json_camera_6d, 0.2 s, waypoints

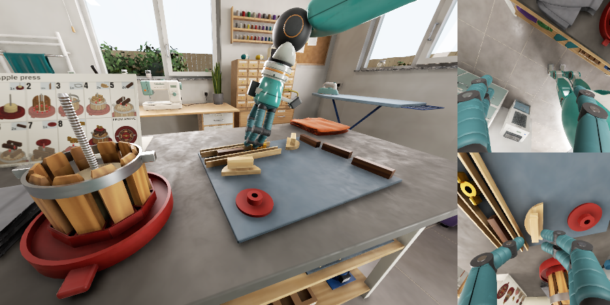R 57 -36 402, -28 86 43, 10 47 -88, 26, tips 0 -24 145, 12 19 146, -12 20 146. L -402 2 -256, 0 90 43, 74 -29 61, 126, tips 0 75 145, 12 -74 147, -12 -74 147. Base. Head -42 26. Camera 1070, 0 -90 -44
{"right": {"position": [0.057, -0.036, 0.402], "rotation": [0.953, 0.206, 0.220, 0.101, 0.470, -0.877], "gripper": 0.026, "thumb": [0.000, -0.024, 0.145], "index": [0.012, 0.019, 0.146], "middle": [-0.012, 0.020, 0.146]}, "left": {"position": [-0.402, 0.002, -0.256], "rotation": [-0.674, -0.323, 0.665, 0.739, -0.291, 0.608], "gripper": 0.126, "thumb": [0.000, 0.075, 0.145], "index": [0.012, -0.074, 0.147], "middle": [-0.012, -0.074, 0.147]}, "base": [0.000, 0.000, 0.000], "head": [-0.738, 0.452]}

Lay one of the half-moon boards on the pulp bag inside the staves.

{"right": {"position": [0.058, -0.025, 0.408], "rotation": [0.954, 0.200, 0.224, 0.107, 0.473, -0.874], "gripper": 0.015, "thumb": [0.000, -0.023, 0.146], "index": [0.012, 0.022, 0.147], "middle": [-0.012, 0.022, 0.147]}, "left": {"position": [-0.402, 0.002, -0.257], "rotation": [-0.674, -0.324, 0.664, 0.739, -0.291, 0.608], "gripper": 0.126, "thumb": [0.000, 0.075, 0.145], "index": [0.012, -0.074, 0.147], "middle": [-0.012, -0.074, 0.147]}, "base": [0.000, 0.000, 0.000], "head": [-0.737, 0.452]}
